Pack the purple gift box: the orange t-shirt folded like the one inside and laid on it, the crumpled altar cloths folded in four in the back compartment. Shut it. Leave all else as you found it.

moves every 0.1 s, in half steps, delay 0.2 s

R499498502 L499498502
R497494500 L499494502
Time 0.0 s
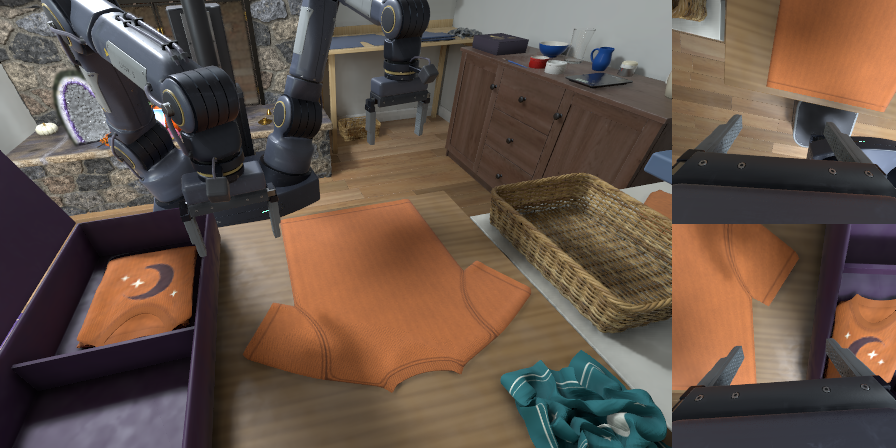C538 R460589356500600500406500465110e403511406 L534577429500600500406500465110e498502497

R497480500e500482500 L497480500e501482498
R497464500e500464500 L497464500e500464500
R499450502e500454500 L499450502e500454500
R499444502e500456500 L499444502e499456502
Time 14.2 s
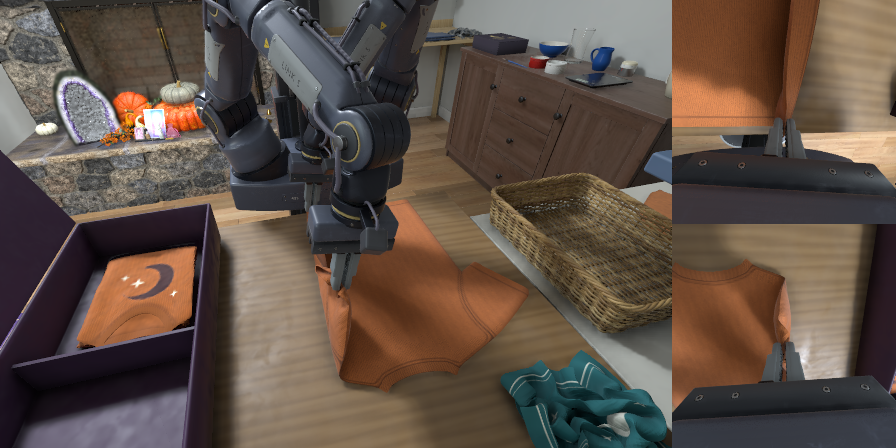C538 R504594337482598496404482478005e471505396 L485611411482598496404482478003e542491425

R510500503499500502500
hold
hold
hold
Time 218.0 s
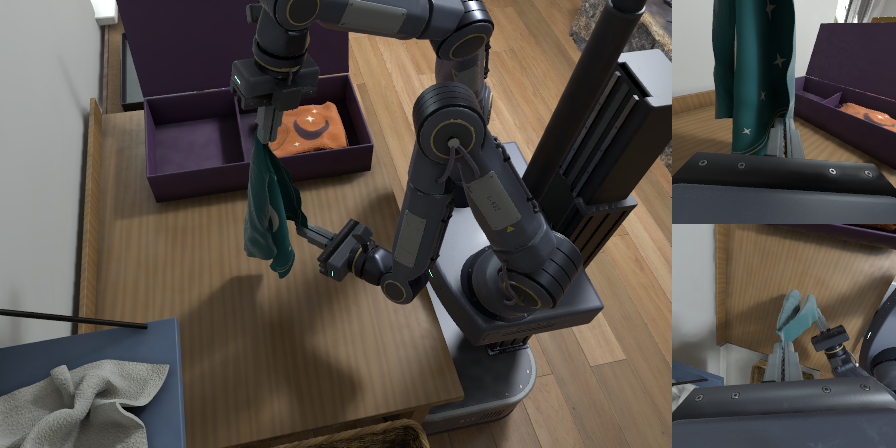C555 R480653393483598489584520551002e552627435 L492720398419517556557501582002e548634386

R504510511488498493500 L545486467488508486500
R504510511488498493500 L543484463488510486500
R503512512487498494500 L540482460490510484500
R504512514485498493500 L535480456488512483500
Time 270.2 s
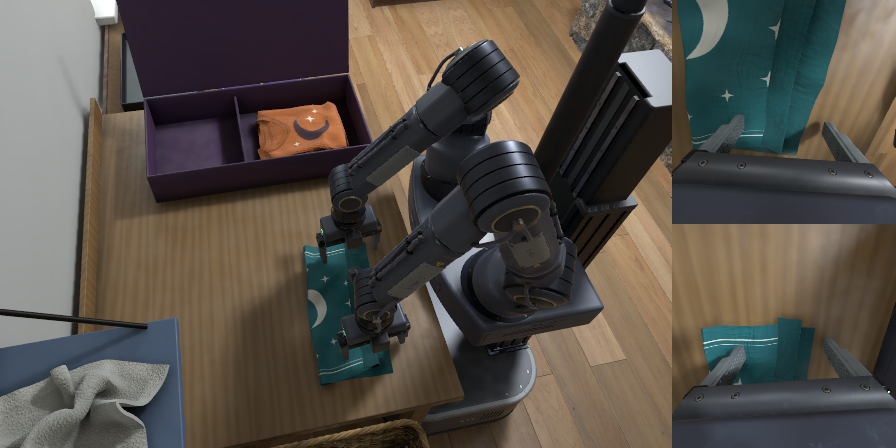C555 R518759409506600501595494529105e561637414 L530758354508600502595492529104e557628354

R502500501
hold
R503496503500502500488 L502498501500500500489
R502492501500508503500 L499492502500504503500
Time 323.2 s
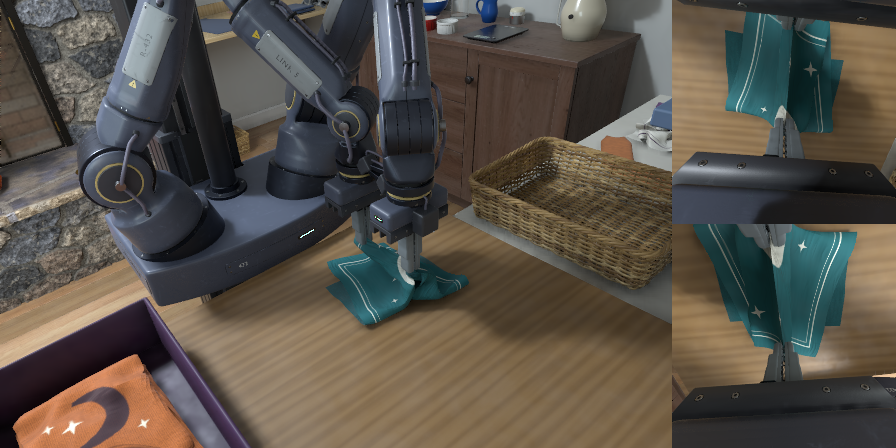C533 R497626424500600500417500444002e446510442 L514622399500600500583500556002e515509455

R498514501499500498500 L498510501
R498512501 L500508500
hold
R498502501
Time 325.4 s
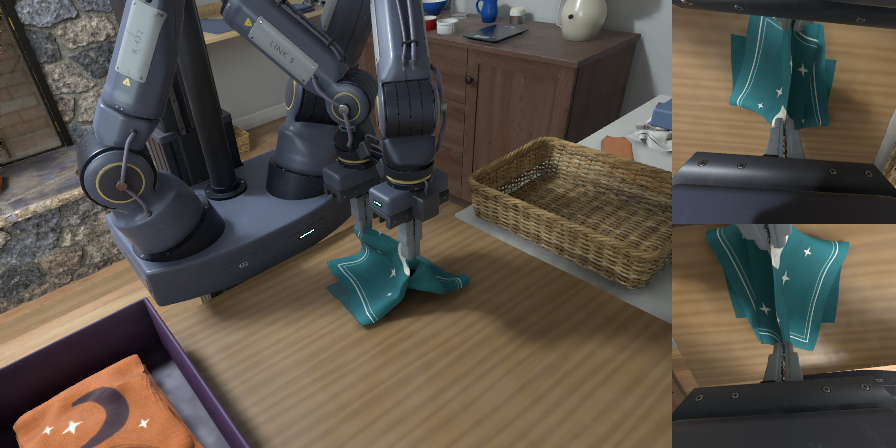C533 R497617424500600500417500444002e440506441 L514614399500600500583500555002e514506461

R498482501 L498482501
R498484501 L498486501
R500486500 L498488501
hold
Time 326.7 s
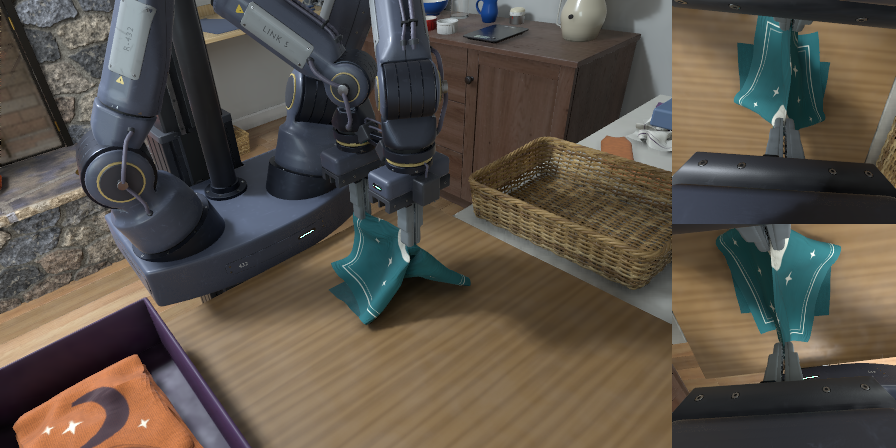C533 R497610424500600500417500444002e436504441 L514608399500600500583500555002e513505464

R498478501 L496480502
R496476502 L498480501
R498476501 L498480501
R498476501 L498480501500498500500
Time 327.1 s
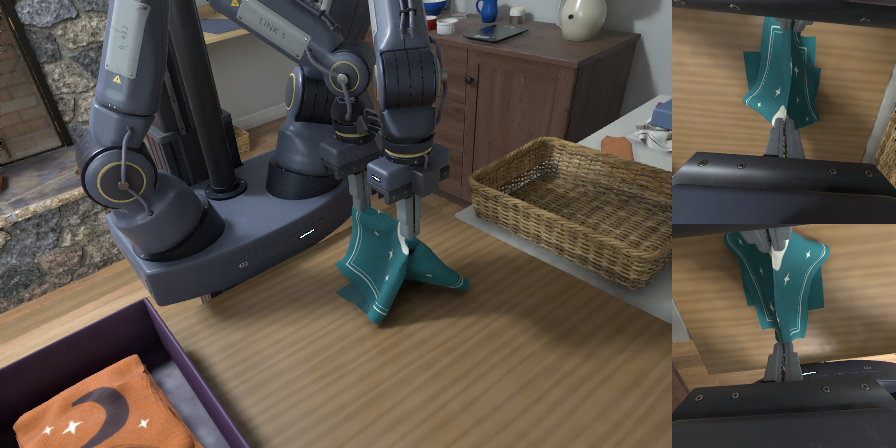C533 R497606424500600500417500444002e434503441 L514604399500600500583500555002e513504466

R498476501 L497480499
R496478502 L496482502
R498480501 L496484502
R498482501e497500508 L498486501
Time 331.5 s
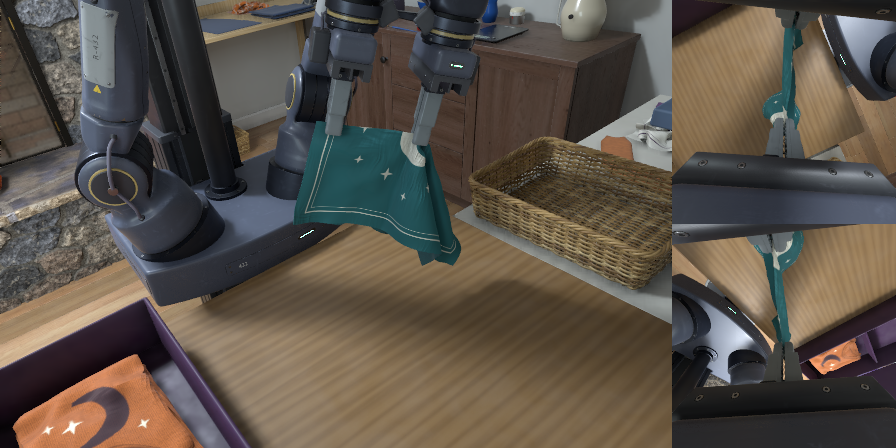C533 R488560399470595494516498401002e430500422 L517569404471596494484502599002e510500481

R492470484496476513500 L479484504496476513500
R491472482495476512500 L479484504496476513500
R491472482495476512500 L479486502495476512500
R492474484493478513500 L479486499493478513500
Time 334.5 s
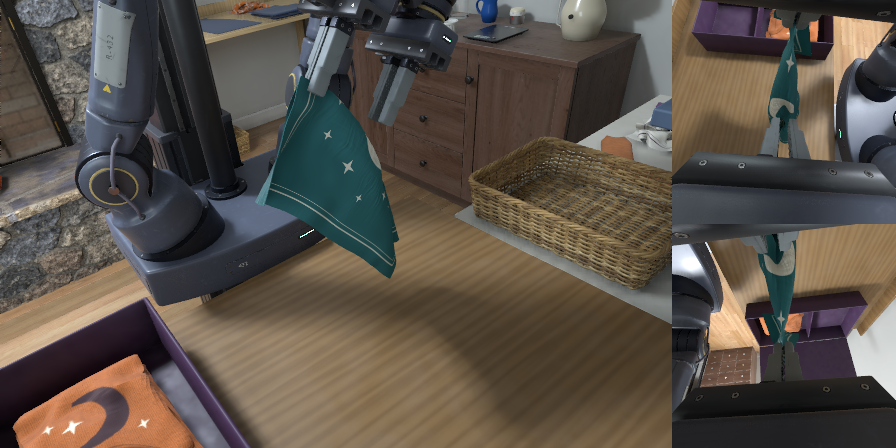C533 R485544389456582463560497420002e434502425 L505561403456582464439503579011e506499497

L498498501500500500506
L502500504498500501500
L509502509496500505506
L524504521496502509500
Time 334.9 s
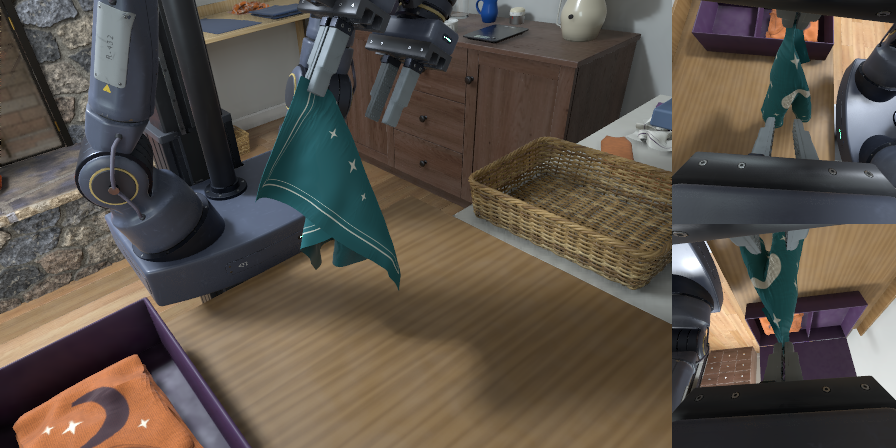C533 R485544389455582463560497420002e434502425 L505561403456582464439503580024e506499498

L536508531495502512505
L540510533495502512500
L533514530495500512503
L522518520495500512500
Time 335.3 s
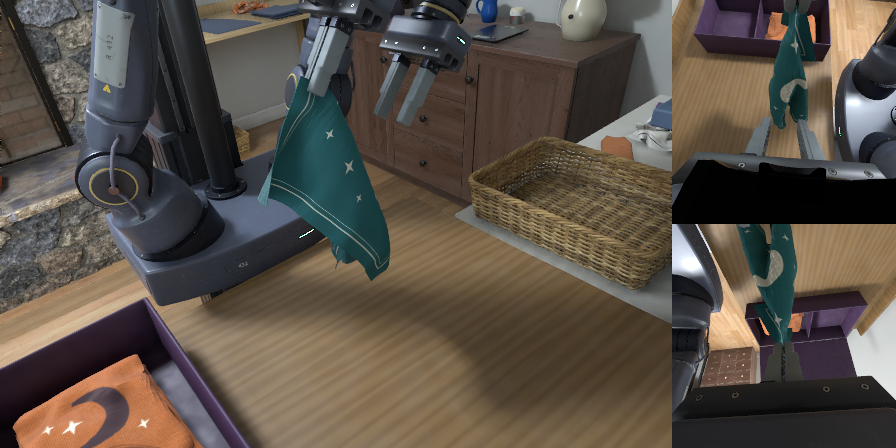C533 R485544389456582463560497420002e434502425 L511563408450577461440501580035e506499499

L510522511492500511500
L505528504492500511500
L502534504491500509505
L502540504491500509500
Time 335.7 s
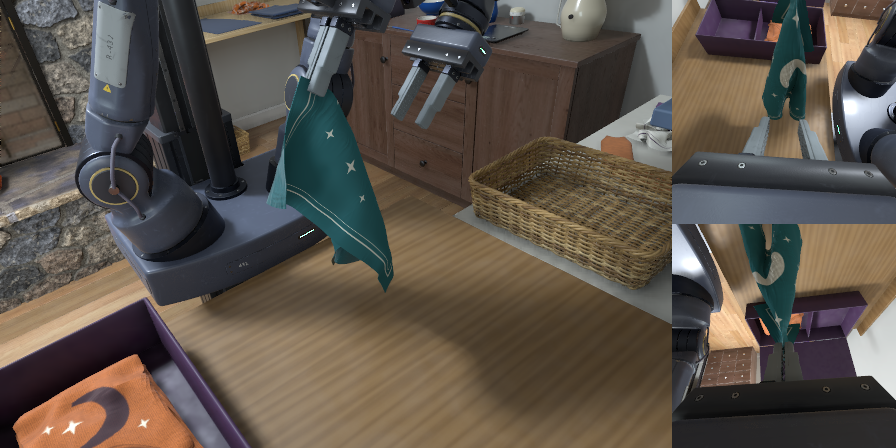C533 R485544389456582463560497420002e434502425 L515567411444571458440500580038e507499497

L500544504494500510500
L502550504494500510500
L501550502493500508504
L499550503493500508500e522508464
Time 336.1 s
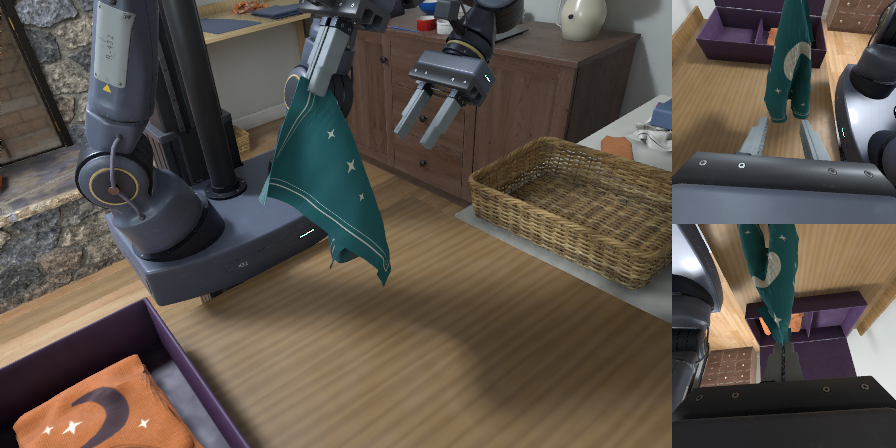C533 R485544389456582463560497420002e434502425 L516576412438564454440500580043e511500492

L498552501493500508500
L496552502495500507500
L498550501495500507503
L498544501496500505500
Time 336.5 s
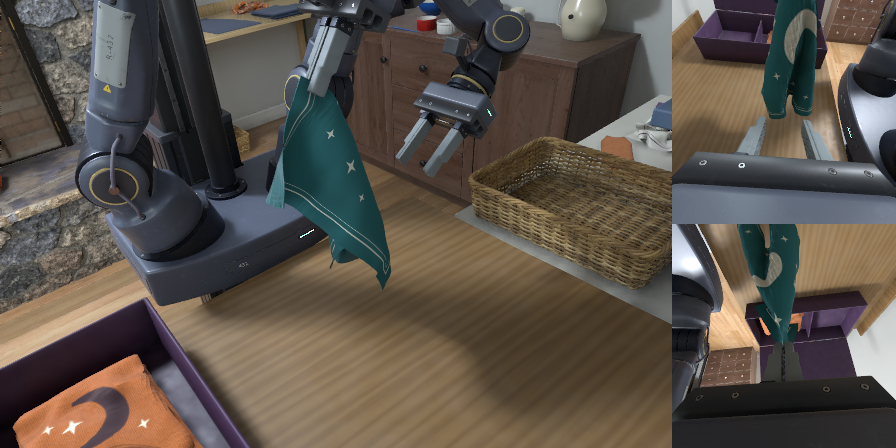C533 R485544389456582463560497420002e434502425 L517587412434557451440500580047e517503485

L498540501496500505500
L498524501
L498510501
hold
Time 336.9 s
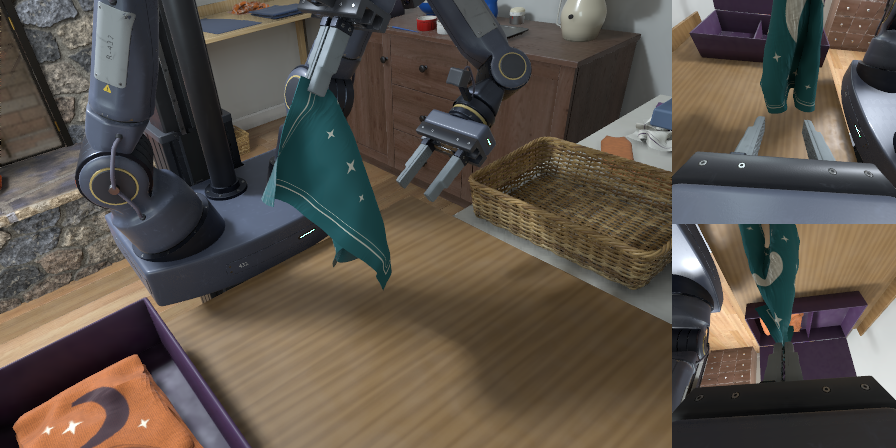C533 R485544389456582463560497420002e434502425 L517596413432553449440500580050e522506479

hold
hold
hold
hold
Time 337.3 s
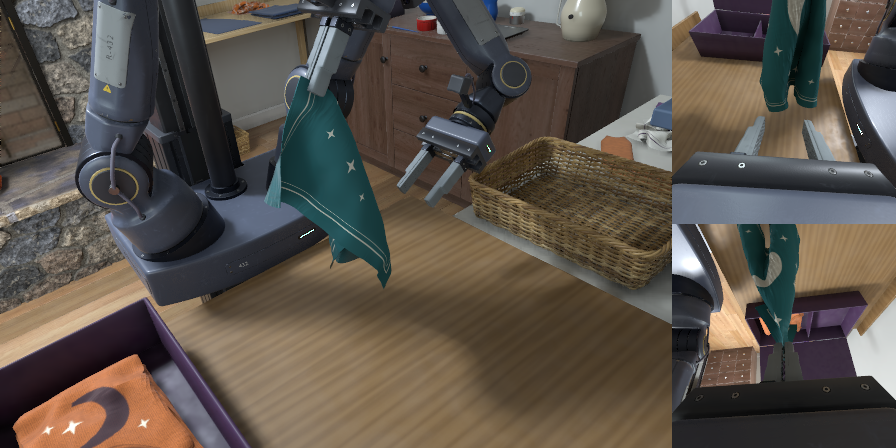C533 R485544389455582463560497420002e434502425 L517597412432553449440500580050e522506479

hold
hold
hold
hold
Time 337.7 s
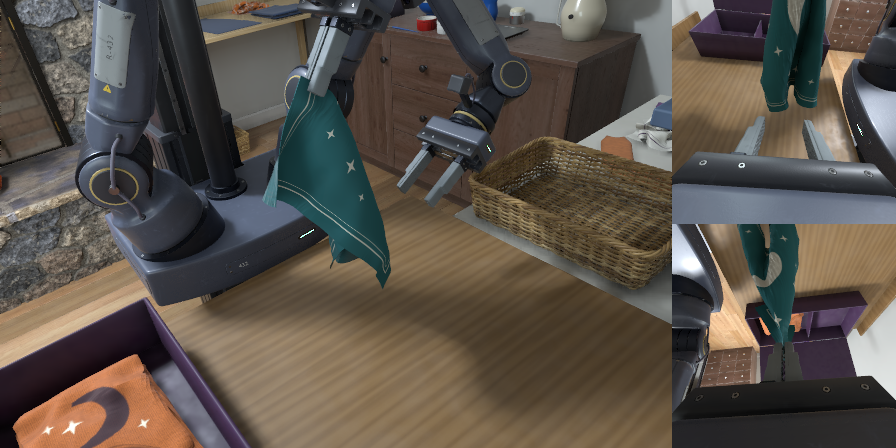C533 R485544389455582463560497420002e434502425 L517597412432553449440500580050e522506479

hold
hold
hold
hold
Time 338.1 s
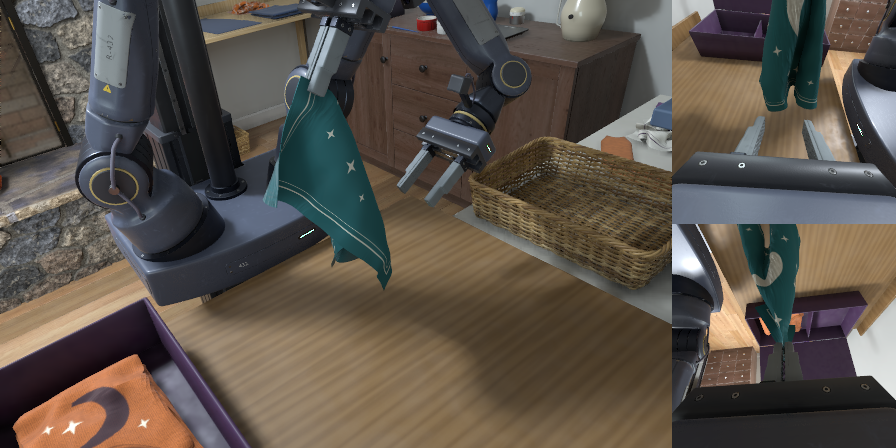C533 R485544389455581463560497420002e434502425 L517597412432553449440500580050e522506479

R508498507504500495500 L509496509502500499500
R518500513509500491500 L521492519503500496497
R524500517511500490500 L528490524503500496500
R526500516510500488500 L529490526504500495500
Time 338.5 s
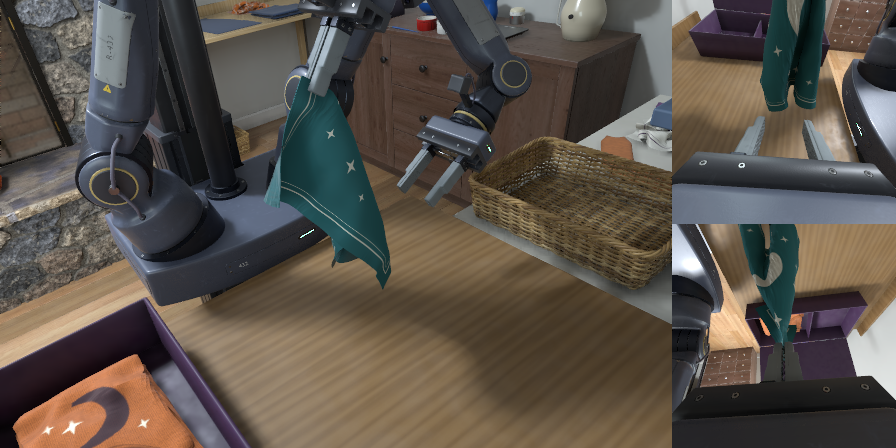C533 R486544390457583465560497420002e435502425 L518597414432554450440500580050e522506480

R529500517511500487500 L530490527504500495500
R530500518511500487500 L533488528503500494497
R531502520513500486500 L533490528503500494500
R531502520512500485500 L534490527505500493500
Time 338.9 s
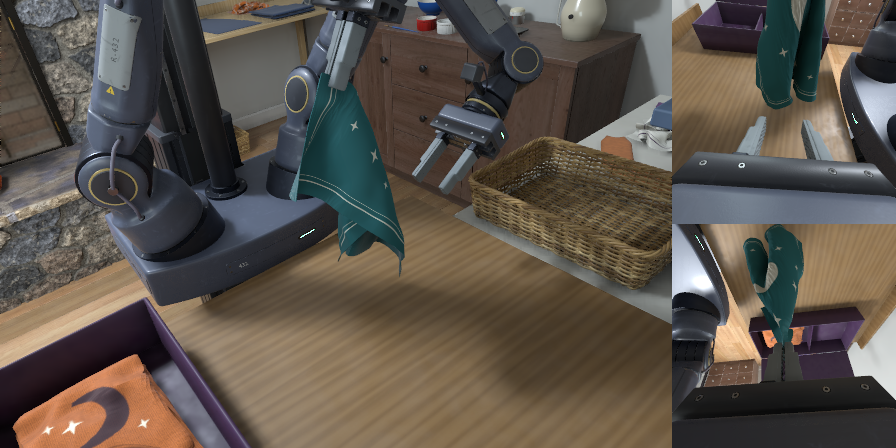C533 R493544393464589471560498420002e438504424 L525595419434557451440500580043e521505483

R532502522514500484500 L532490526506500495500
R533502524514498484500 L531488525505500493496
R535502525514498484500 L531490525505500493500
R533504525514500484500 L531490525505500493500
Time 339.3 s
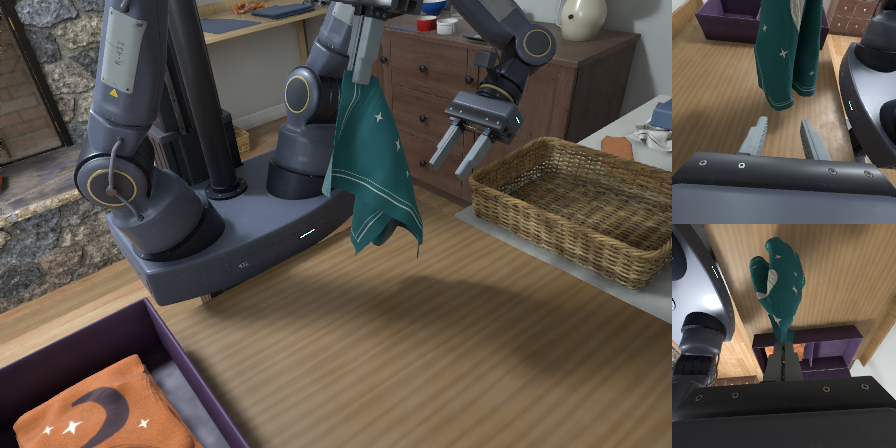C533 R500545397474594480560500420002e440505422 L533593425437562453440500580039e520505485

R537504528512500485500 L529492526507500492500
R539506532511500486500 L528490524506500490500
R541508535511500486500 L529490526508500489500
R540510533512500485500 L528490524508500489500
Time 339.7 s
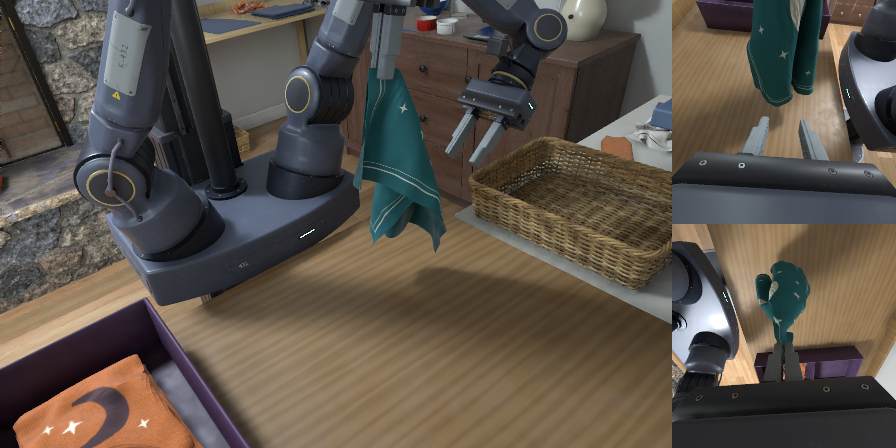C533 R508546403485598489560500420002e442506421 L540591430441567456440500580040e520504487

R535512529512500485500 L524492519508500489500
R527516522511500486500 L516494514508500489500
R511520512509500486500 L509496509508500489500
R499526503506500490500 L502496504510500488500
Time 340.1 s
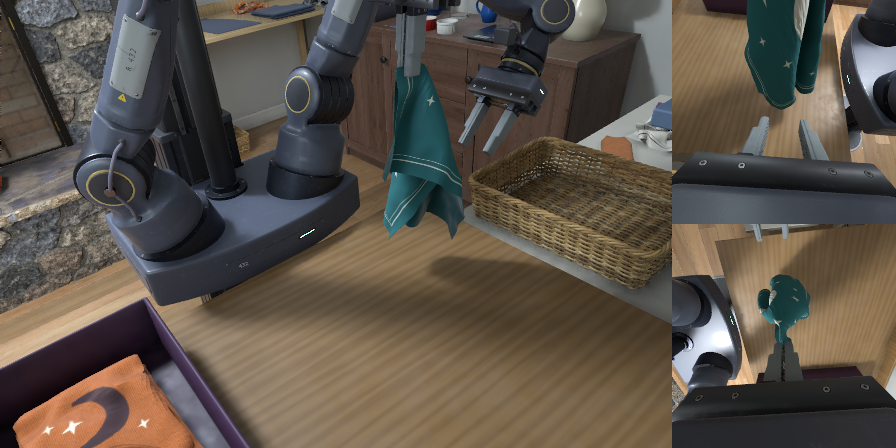C533 R517549409495600497560501420002e444507421 L546590434446574460440500580040e518503488

R485536492e475486499 L498496501509500486500
R476548483 L498498501509500486500
R467554479 L498500501510500488500
R462556475 L496500500510500488500
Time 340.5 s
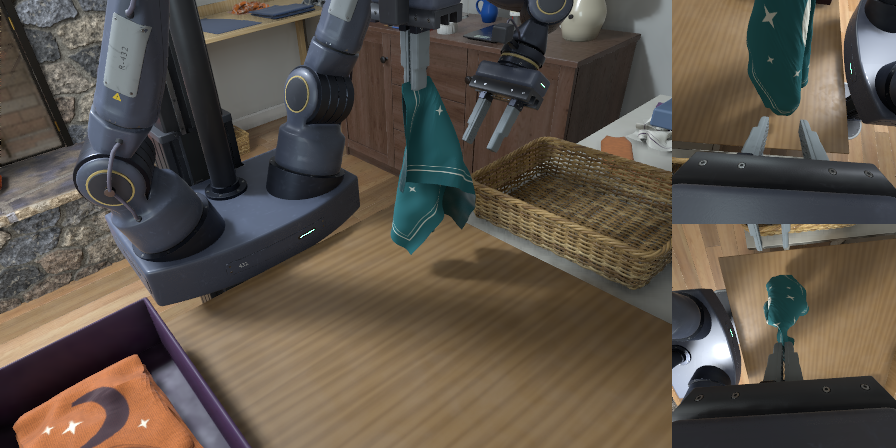C533 R517556409500600500560500420002e438504420 L547589435453581464440500580040e515502490

R460556471 L494500497509500486500
R461552473 L492502497508500489500
R473532482 L495502498
R487510493
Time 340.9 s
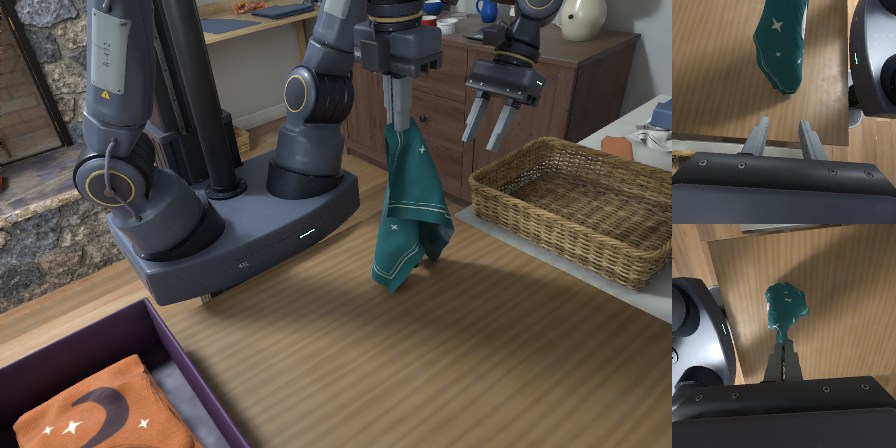C533 R509568404500600500560500420002e432501417 L547590435460587470440500580040e513501492

hold
hold
hold
hold
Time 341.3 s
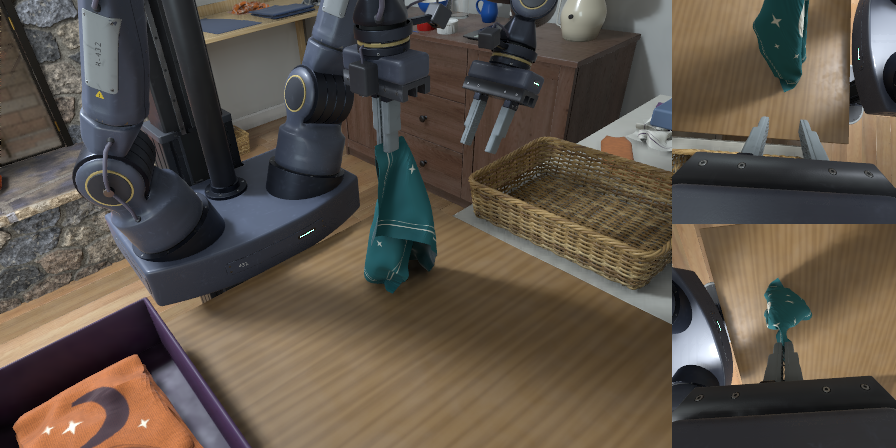C533 R507571402500600500560500420002e431501417 L546590435462588471440500580040e513501492

hold
hold
R497498499
hold
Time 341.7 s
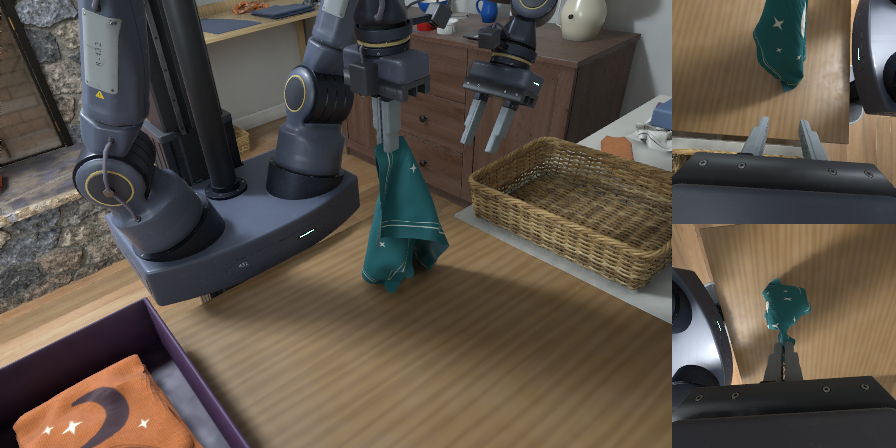C533 R507571402500600500560500420002e431501417 L546590434461588471440500580040e513501492

hold
hold
R477524485 L492504497503500494500
R456548471 L487510493506500490500
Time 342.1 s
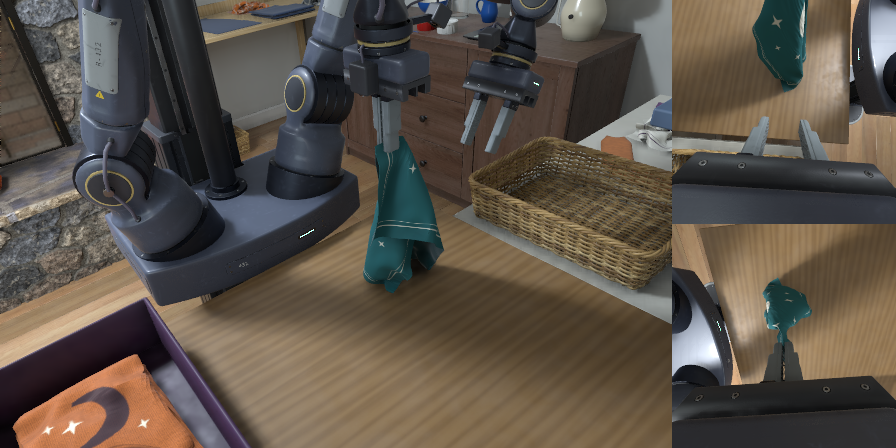C533 R507571402500600500560500420002e431501417 L546590434461588471440500580040e513501492

R445558463 L483514489508500489500
R447560462 L483514489508500489500
R450560465 L484516490508500489500
R454558468e488498490 L485514492508500489500
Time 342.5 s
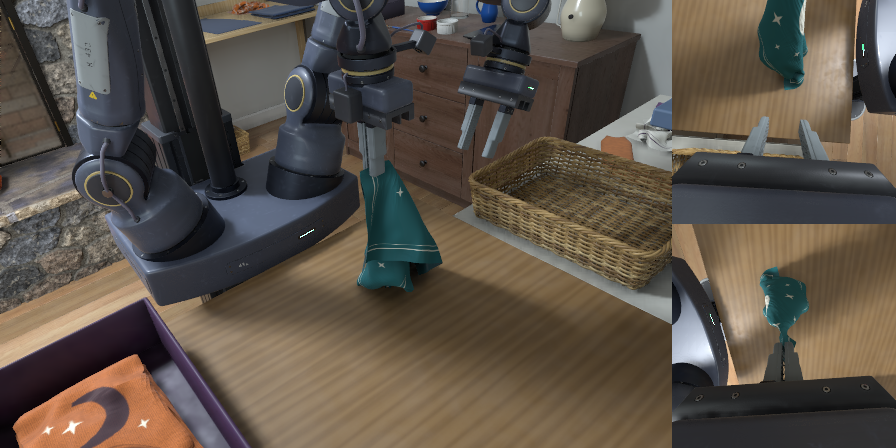C533 R499580396500600500560500420002e425499413 L544592433467591475440500580040e511500492

R455562469 L484516490509500491500
R455562469 L483518489508500489500
R457562468 L481520490508500489500
R460558471 L481520490508500489500
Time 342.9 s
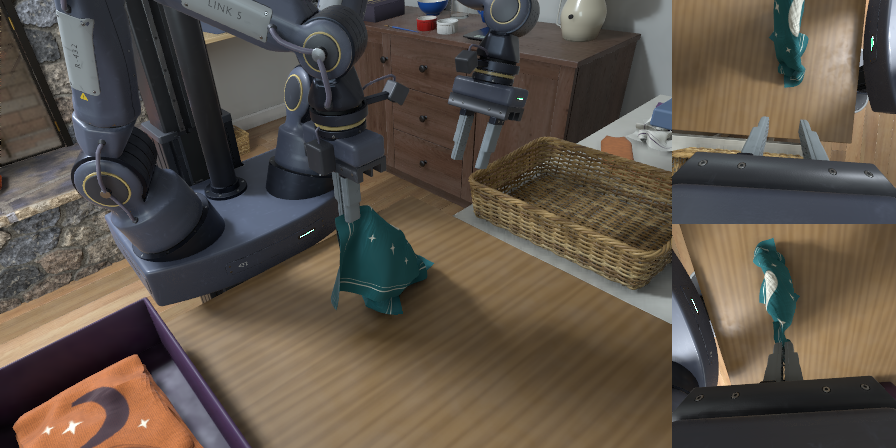C533 R490594389500600500560500420002e423499410 L541596431474594480440500580040e511500491

R460560471 L480522488508500489500
R461556473 L479520486506500490500
R462550475 L480520488507500492500
R466546477 L480518488507500492500e496498475
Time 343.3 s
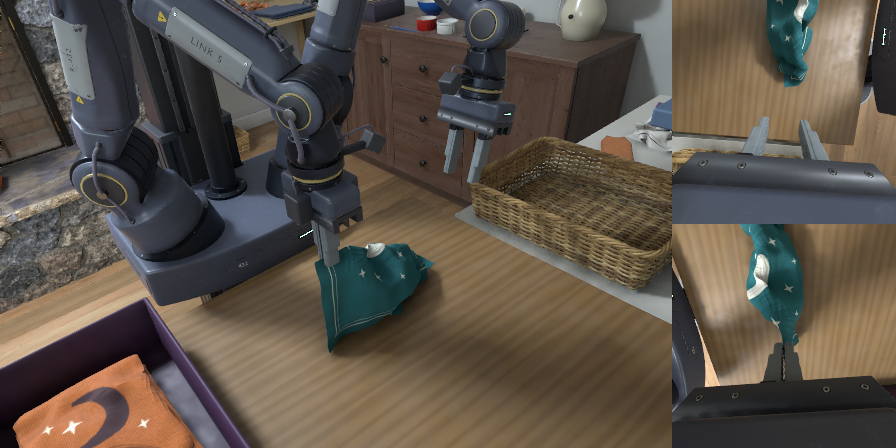C533 R482606383500600500560500420002e424501406 L538601428481597486440500580040e510500489

R468540478 L482518487507500492500
R469536480 L483518484504500491500
R469534480 L483518484505500493500
R472532481 L481516485503502494500
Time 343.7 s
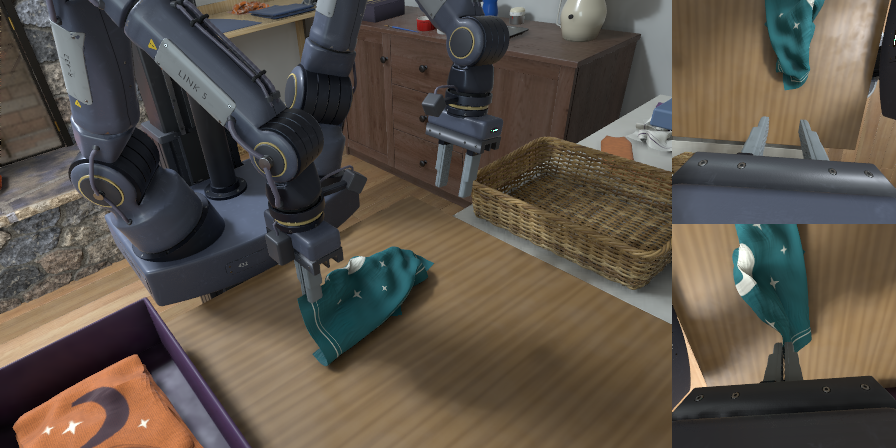C533 R475616378500600500560500420002e425502402 L534605425487599491440500580040e510500484

R475528482 L483516484503502494500
R476526483 L483516484503500494500
R477524485 L485516485504500495500
R478522489 L484514486504500495500
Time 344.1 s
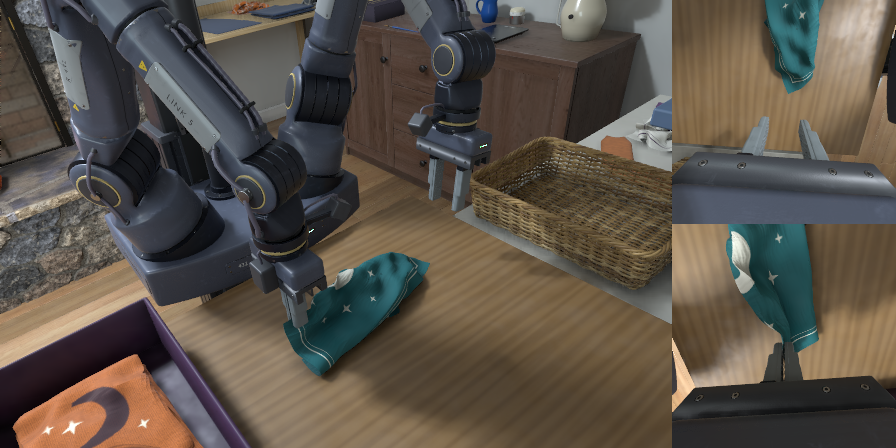C533 R469623374500600500560500420002e426504398 L531609422492599494440500580040e510500479

R480518488 L486512487
R483516489e507506492 L486512487502500495500
R483514489e507506492 L487512489503500496500
R486512491e504506491 L487510489503500496500
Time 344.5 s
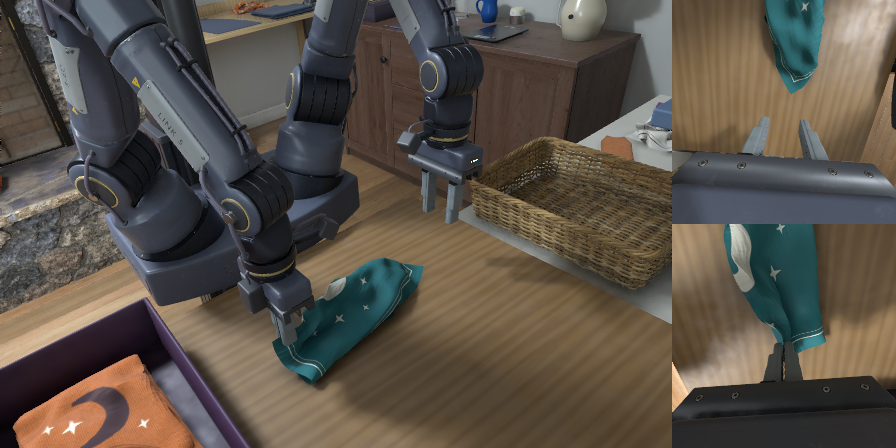C533 R465627371500600500560500420002e427505395 L528612418495600496440500580040e509500474

R491508496e501504493 L494506492
Re501502497
R498498501 L499498503
hold
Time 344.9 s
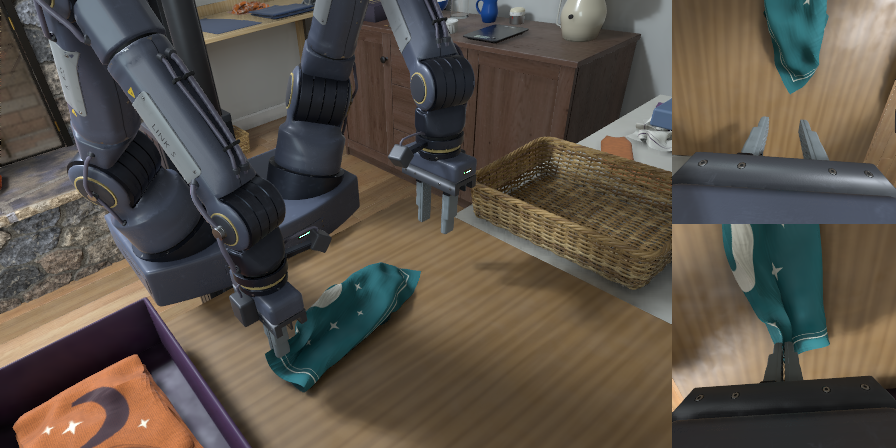C533 R463630369500600500560500420002e427506394 L526614416497600498440500580040e508501471

hold
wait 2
R501500502
hold
hold
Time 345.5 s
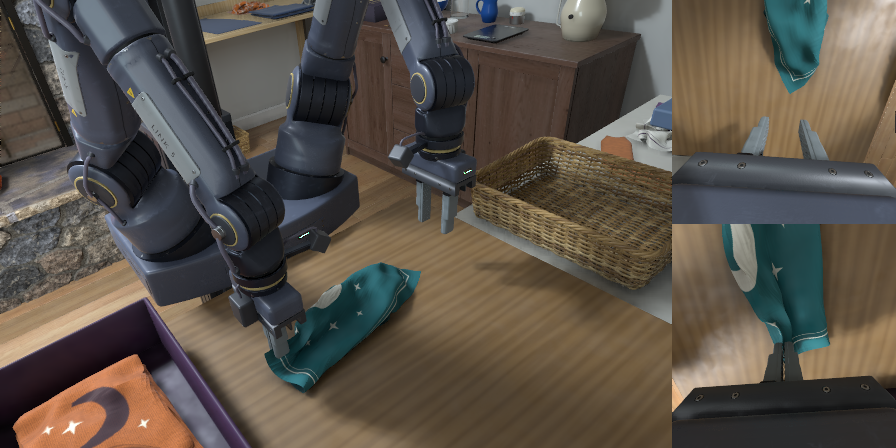C533 R463630369500600500560500420002e427506394 L526614416497600498440500580040e508501471

hold
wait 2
L492508497502500499500
L486516494
L480524492501500497500
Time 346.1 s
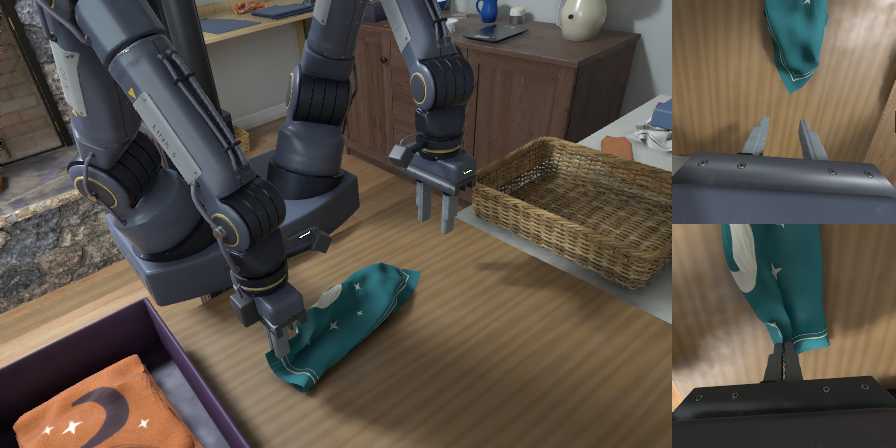C533 R463630369500600500560500420002e427506394 L526615416497600498440500580040e508501470

L478528491501500497497
L475532490
L474532489502500499496
L474530489501498497500
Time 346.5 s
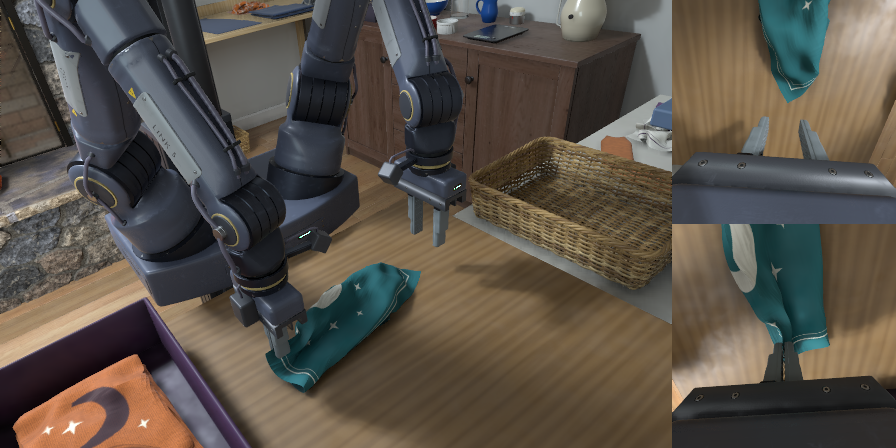C533 R463630369500600500560500420002e427506394 L521621414499600499440500580036e508502464

L474528489
L478526491501500497500
L483520493
L490512498
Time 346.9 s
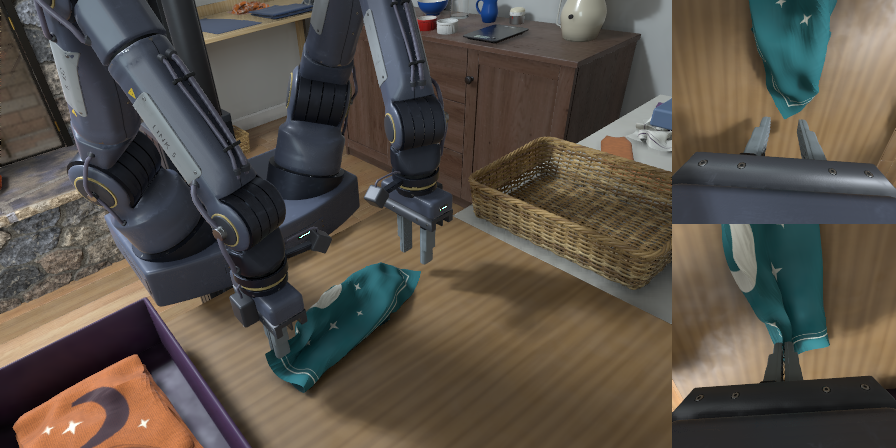C533 R463630369500600500560500420002e427506394 L517627412500600500440500580036e506504456

hold
hold
L498498501
hold
L497504499500502500500
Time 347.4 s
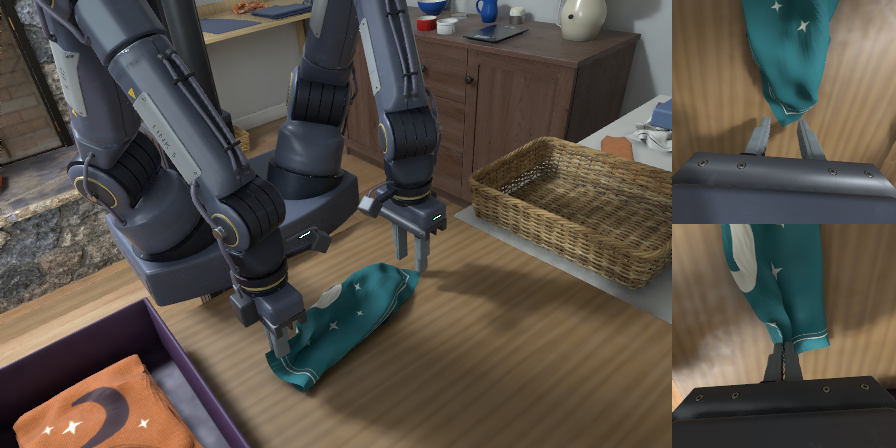C533 R463630369500600500560500420002e427506394 L515629411500600500440500580036e505505454

L496510500
L496516500500504500500
L493520499500506500500
L493520499500506500500
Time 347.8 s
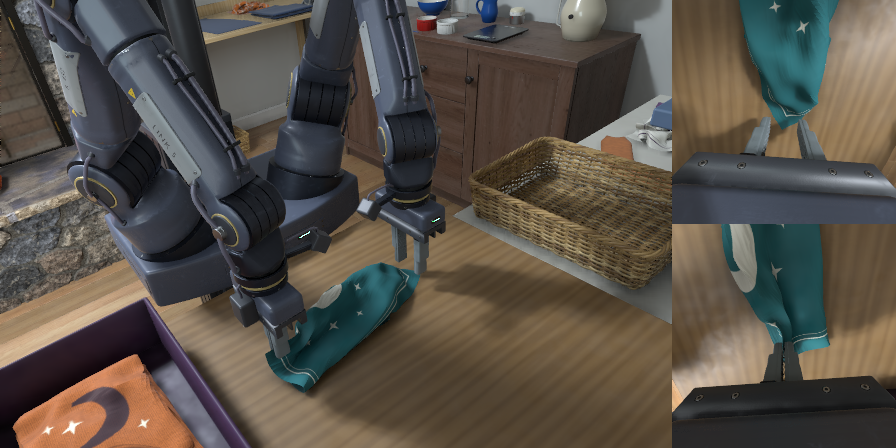C533 R463630369500600500560500420002e427506394 L515631411500600500441500581036e506506452

L491520500500506500500
L493518499498506501500
L496514500
L498506501500502500500
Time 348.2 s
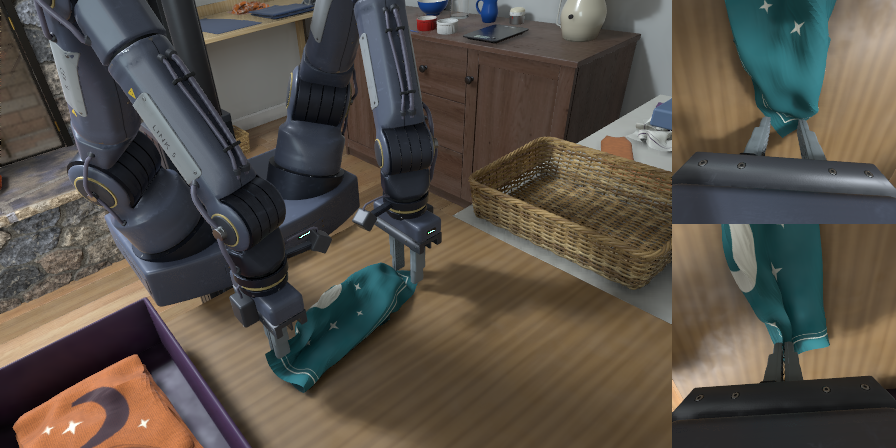C533 R463630369500600500560500420002e427506394 L513635411500600500445500583035e506508449

hold
L498500501500500500497
hold
hold
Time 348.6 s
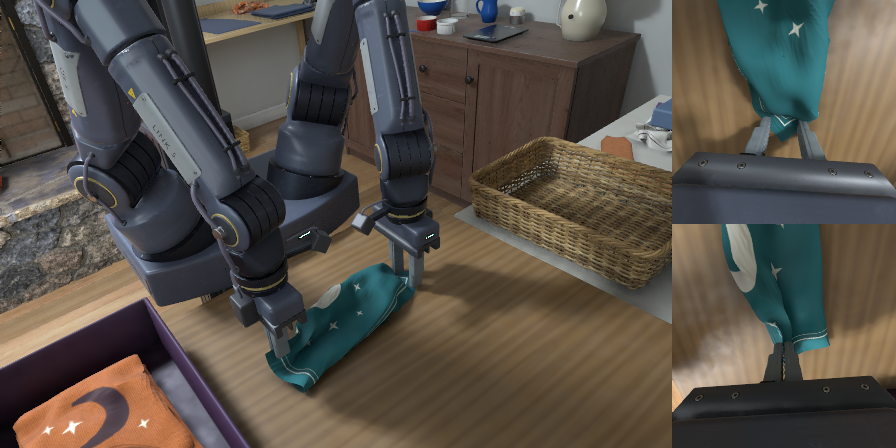C533 R463630369500600500560500420002e427506394 L513636411500600500446500584035e506509448

L499498503500500500496
hold
L498498501500500500503
hold
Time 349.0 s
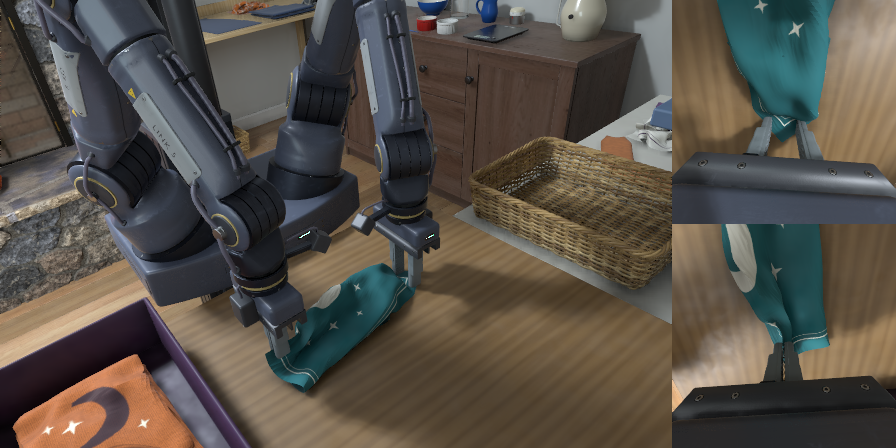C533 R463630369500600500560500420002e427506394 L513636411500600500446500584031e507509448

hold
hold
L501500502
L501502502
L498504501
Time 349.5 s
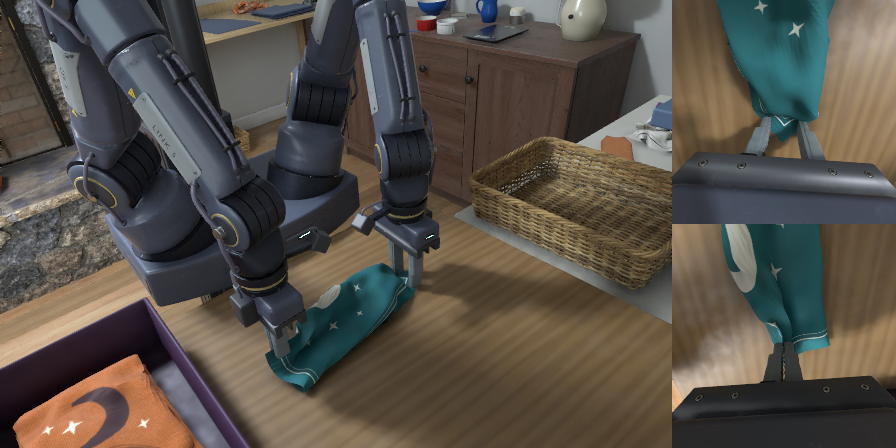C533 R463630369500600500560500420002e427506394 L513636411500600500446500584034e507509448

L498504501
L498504501500500500494
hold
hold
hold
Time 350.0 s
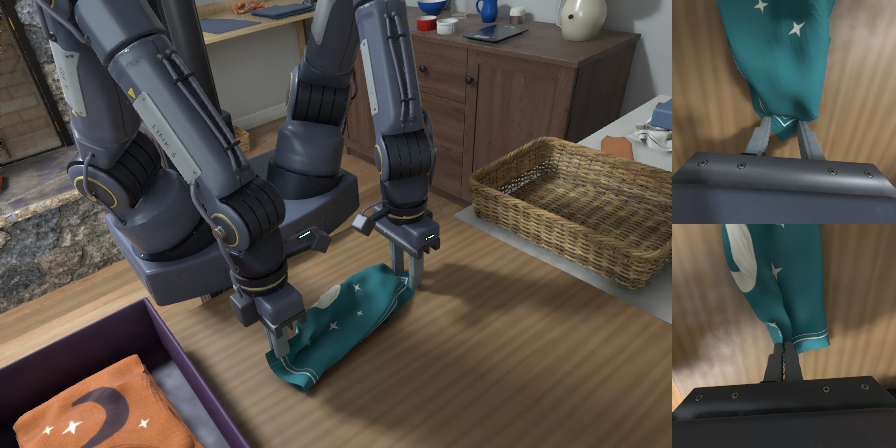C533 R463630369500600500560500420002e428506394 L513636411500600500445500584034e507509447

L499504503
hold
L499504503500500500494
hold
hold
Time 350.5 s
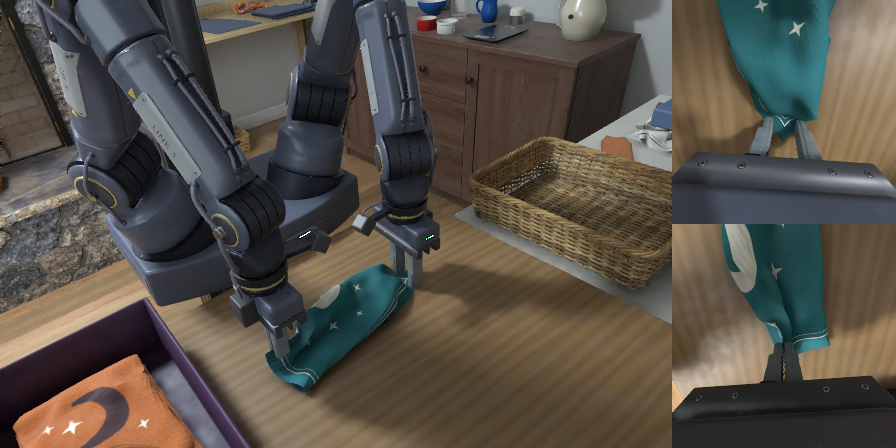C533 R463630369500600500560500420002e427506394 L513636411500600500445500584023e507509447

L499502503
L499502503500500500494
L499504503
hold
hold
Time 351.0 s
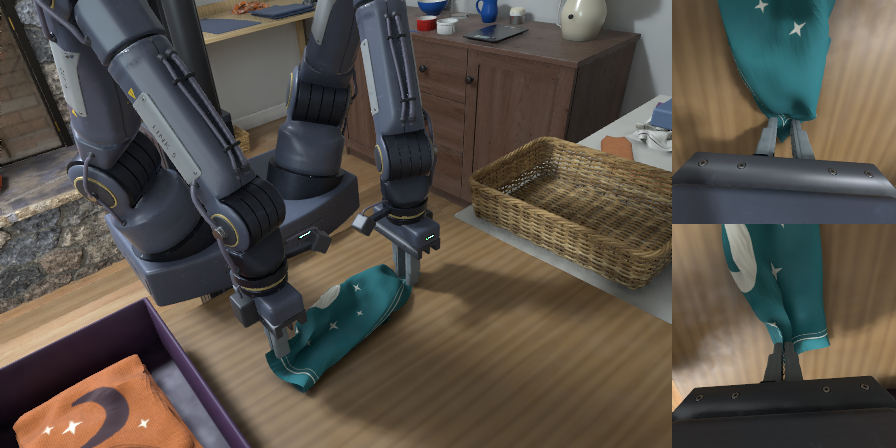C533 R463630369500600500560500420002e427506394 L513636411500600500445500584017e507509448

L499504503500500500494
hold
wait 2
L499504503500500500496
hold
